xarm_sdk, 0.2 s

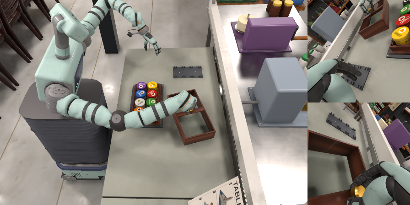R 724 -179 894, 0 0 -100, 56 83 0, 12, tips 13 25 104, 20 49 105, 5 49 106. L 519 229 943, 0 0 -100, -87 50 0, 67, tips 12 0 104, 20 -79 106, 6 -80 105. Base. Camera 617 -945 1873, -6 64 -77, 100 3 -5
right.set_servo_cartesian([724.2, -179.4, 894.4, 179.9, -0.1, 146.2])
right.set_gripper_position(126)
right.move_thumb(12.5, 24.8, 104.5)
right.move_index(20.2, 49.4, 105.3)
right.move_middle(5.0, 49.3, 105.5)
left.set_servo_cartesian([519.4, 228.8, 942.5, -179.8, -0.1, -119.9])
left.set_gripper_position(708)
left.move_thumb(12.4, 0.3, 104.2)
left.move_index(20.3, -79.4, 105.5)
left.move_middle(5.8, -79.6, 105.1)
base.move(0.0, 0.0, 0.0)

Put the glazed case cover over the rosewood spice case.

right.set_servo_cartesian([711.9, -173.7, 920.8, 180.0, -0.1, 145.7])
right.set_gripper_position(0)
right.move_thumb(13.2, 36.7, 101.4)
right.move_index(19.0, 43.3, 103.4)
right.move_middle(4.7, 43.2, 102.9)
left.set_servo_cartesian([518.8, 229.0, 942.7, -179.8, -0.1, -119.9])
left.set_gripper_position(712)
left.move_thumb(12.2, 0.3, 104.1)
left.move_index(20.1, -80.2, 105.4)
left.move_middle(5.8, -79.8, 105.1)
base.move(-0.2, 0.0, 0.0)
